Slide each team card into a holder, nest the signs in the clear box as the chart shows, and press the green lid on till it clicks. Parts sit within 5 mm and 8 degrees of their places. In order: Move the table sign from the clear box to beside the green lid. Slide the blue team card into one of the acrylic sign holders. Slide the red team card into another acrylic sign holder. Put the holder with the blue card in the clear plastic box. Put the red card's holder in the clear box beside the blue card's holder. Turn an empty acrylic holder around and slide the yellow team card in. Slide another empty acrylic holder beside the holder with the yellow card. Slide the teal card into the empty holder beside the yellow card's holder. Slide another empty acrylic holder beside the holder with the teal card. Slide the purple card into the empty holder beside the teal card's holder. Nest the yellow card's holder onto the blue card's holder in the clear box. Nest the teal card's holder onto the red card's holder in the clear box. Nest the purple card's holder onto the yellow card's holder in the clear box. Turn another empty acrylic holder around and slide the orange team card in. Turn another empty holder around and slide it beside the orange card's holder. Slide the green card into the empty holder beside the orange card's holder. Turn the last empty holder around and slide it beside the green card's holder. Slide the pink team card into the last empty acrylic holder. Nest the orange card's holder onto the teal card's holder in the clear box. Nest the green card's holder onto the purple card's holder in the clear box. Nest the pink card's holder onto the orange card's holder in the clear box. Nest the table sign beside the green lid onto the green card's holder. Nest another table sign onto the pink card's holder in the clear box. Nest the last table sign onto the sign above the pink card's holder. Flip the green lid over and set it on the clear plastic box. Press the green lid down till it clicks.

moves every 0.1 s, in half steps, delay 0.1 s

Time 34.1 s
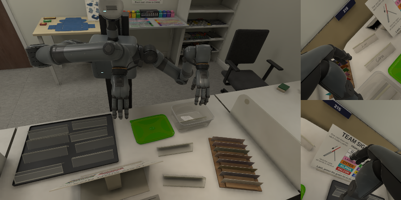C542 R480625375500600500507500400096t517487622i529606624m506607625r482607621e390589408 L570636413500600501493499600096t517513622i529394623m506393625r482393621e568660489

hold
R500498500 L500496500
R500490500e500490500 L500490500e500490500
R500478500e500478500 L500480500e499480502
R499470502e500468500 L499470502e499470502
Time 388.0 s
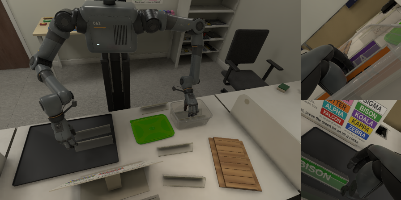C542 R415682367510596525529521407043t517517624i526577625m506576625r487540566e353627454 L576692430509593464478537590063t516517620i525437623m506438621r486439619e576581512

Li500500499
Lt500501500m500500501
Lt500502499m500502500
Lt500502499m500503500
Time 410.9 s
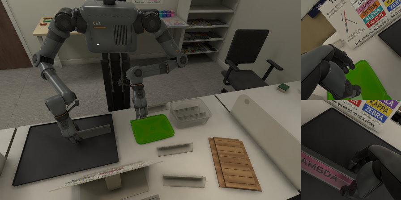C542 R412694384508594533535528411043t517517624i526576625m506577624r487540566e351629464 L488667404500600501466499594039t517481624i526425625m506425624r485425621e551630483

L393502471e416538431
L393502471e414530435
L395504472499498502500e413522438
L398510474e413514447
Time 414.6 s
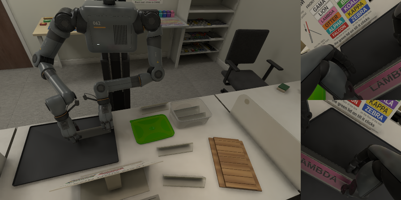C542 R412694384508594533535528411030t517522624i525565625m506571624r487540566e351629464 L448685394499600502464497593061t517516621i525438625m506439625r486438621e518638463

R502498494513500505500i500497500r500500497
R503498493517500507500t501507499r500500497
R503500493519500508500t501506499i500497499
R503500493519500508500r500501498
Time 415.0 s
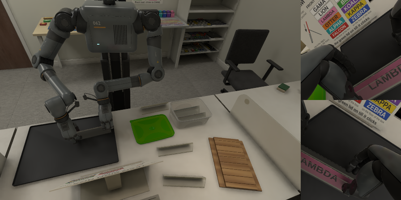C542 R412694383504591542533538414028t517523623i525565625m506571624r487540562e353628457 L448685394499600502464497593061t517516621i525438625m506439625r486438621e518638463

R503500493519500508500 L496502498
R503500493519498508500 L480508492
R503500493517498507500 L461514484
R503500493517500507500 L454518481
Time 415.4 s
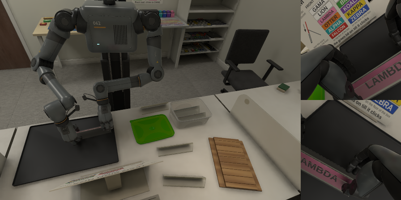C542 R413693382499584554531551420028t517523623i525564624m506570624r487541561e357628449 L445686393499600502464497593061t517516621i525438625m506439625r486438621e514638461

R503500493515500506500 L452518480500502500500
R502500496509500504500 L454518479
L457516483
L472508489
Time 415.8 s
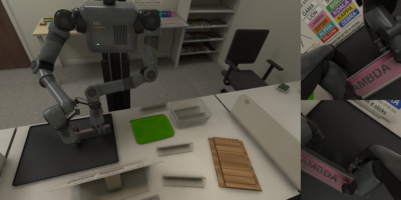C542 R413693381497579561529559425028t517523623i525564624m506570624r487541561e360628445 L435690388499600503465497593061t517516621i525438625m506439625r486438621e504636457

hold
L500500500
hold
L500502500
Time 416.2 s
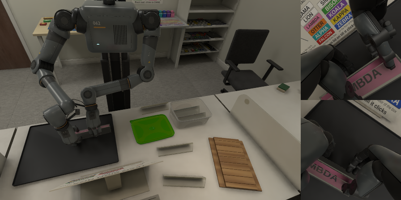C542 R413693381497579561529559425028t517523623i525564624m506570624r487541561e360628445 L433691388499600503465497594061t517516621i525438625m506439625r486438621e503636457

R500502500 L497512501498502499500
L497520501496502498500
L498522499
L498518499t500499500
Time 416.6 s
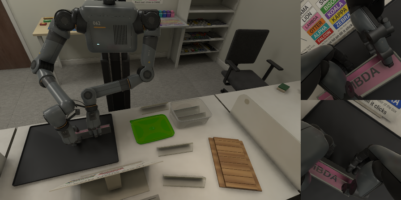C542 R413693381497579561529559425028t517523623i525564624m506570624r487541561e360628445 L432694388500600501466499594061t517516621i525438625m506439625r486438621e502636457

L500512500
hold
Lt500498501
hold
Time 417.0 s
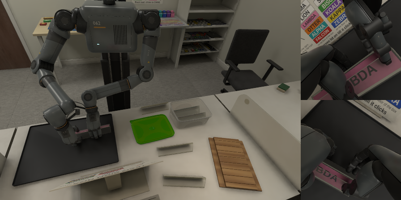C542 R413693381497579561529559425028t517523623i525564624m506570624r487541561e360628445 L432696388500600501466499594060t517515621i525438625m506439625r486438621e501636458

Lt498493502i500503500m500503500r500503500
Lt498496501i500505499m500505498r500505498
Lt498497500i500505498m500505497r500505498
Lt500497500i500505498m500505497r500505498
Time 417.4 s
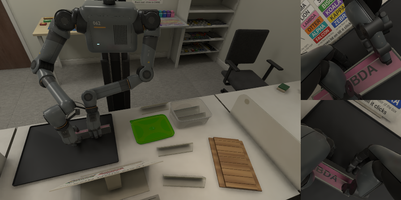C542 R413693381497579561529559425028t517523623i525564624m506570624r487541561e360628445 L432696388500600501466499594051t516509623i525442624m506442624r486442620e502636458

Lt500496500i500505498m500505497r500505498
Lt501493501i500505498m500505497r500505498
Lt501489502i500505498m500505497r500505498
Lt501487502i500505498r500505498
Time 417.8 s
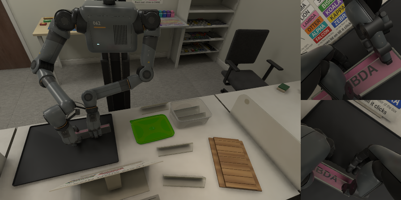C542 R413693381497579561529559425028t517523623i525564624m506570624r487541561e360628445 L432696388500600501466499594046t516507623i524445622m506445621r487446618e502636458

Lt501486502m500505497
hold
Lt500490502
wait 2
R500500500t501504500i500499500
R500498500t500501500i500501500m500500501
Rt500499500m500501500
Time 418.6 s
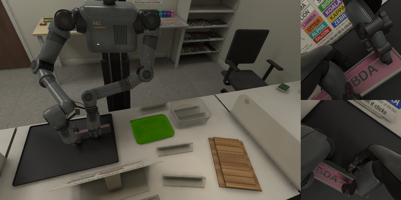C542 R413693381497579561529559425028t516523624i525564624m506570624r487541561e360628445 L432696387500600501466499594046t516508623i524445622m506446621r487447618e502636458

R498494499t500498500i500502500m500502500
R485476494t500497500i500503500m500503500
R470456488t500497500i500503500m500503500
R448448483498500499500i501507500r500500502
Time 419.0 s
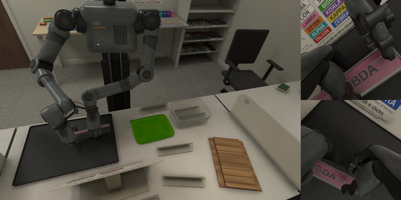C542 R410688379497579561529559425034t516520624i525567624m506573625r487541561e357626445 L432696387500600501466499594046t516508623i524445622m506446621r487447618e502636458

R431450485494500500500r500499504 L502494501e507498494
R432458502484500498500i500505500m500501500r500499504 L506468502e516498493
R443464522471500497500r500499503 L517442505e529500499
R453468535466500499500r500500502 L545434516
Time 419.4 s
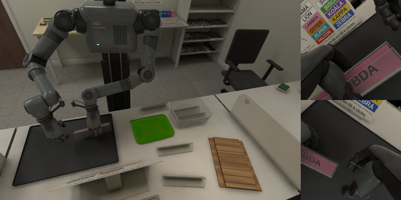C542 R396679379498586550530549418039t516519624i526574624m506575624r487540565e347621454 L434689388500600501466499594046t517508623i524445622m506446621r487448618e505636457

R460470540464498498500e447470593 L575438528500502500500
R463472539464498498500i500501500 L592444533
R463474537464500498500 L595448532
R463474537465500496500 L595454532e586494539
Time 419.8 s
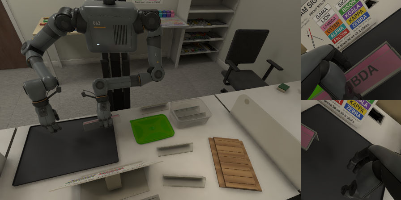C542 R388673387498597525531524408040t516519624i526575624m506575625r487540566e337615475 L452677394499600501466499594046t517508623i524445622m506446621r487448618e522638464

R463474539465498496500 L599460534501502498500e588486543
R464478535468498498500 L601472537e591482552
R472482527475500498500 L605482539e588476560
R485490515485500500500 L606492537e587466568
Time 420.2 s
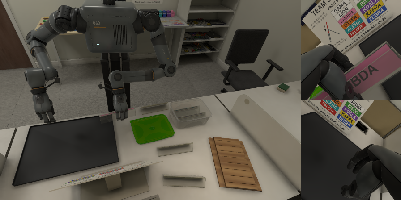C542 R381668393500600502533502406040t516519624i526575624m506575625r487540566e336609496 L474670402499600500467499594046t517508623i524445622m506446621r487448618e542634475

L606498537501502498500e585456572
L606500537e584444575
L606500537500502500500e579432576
L606500537e573420575
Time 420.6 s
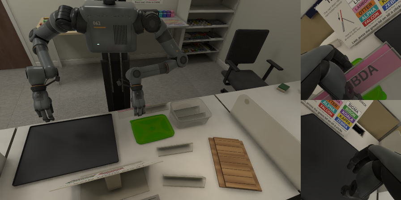C542 R380667393500600500533500406040t516519624i526575624m506575625r487540566e336609498 L497670410499600501468499595046t517508623i524445622m506446621r487448618e560622492

R499500502 L606500537e564410571
L608498538501500498500e559396567
L606498537499502497500e549384559
L604498536
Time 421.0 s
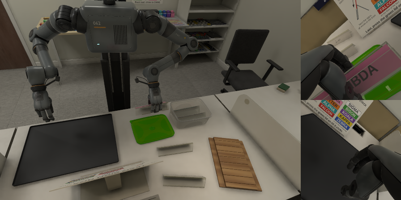C542 R380667394500600500533500406040t516519624i526575624m506575625r487540566e336609498 L520670418500600500469500595046t517508623i524445622m506446621r487448618e573599506

L606498537
L606498537
L604500536500502500500
L594500534e499364470
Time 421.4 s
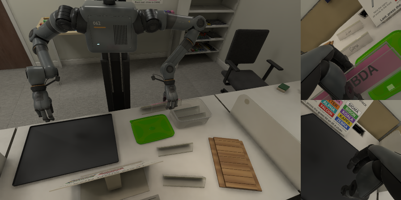C542 R380667394500600500533500406040t516519624i526575624m506575625r487540566e336609498 L543670426500600499470501595046t517508623i524445622m506446621r487448618e577571511

L585500530e489360426
L586500528502502501500e480378412
L595500532e476414436
L591496531503500499500
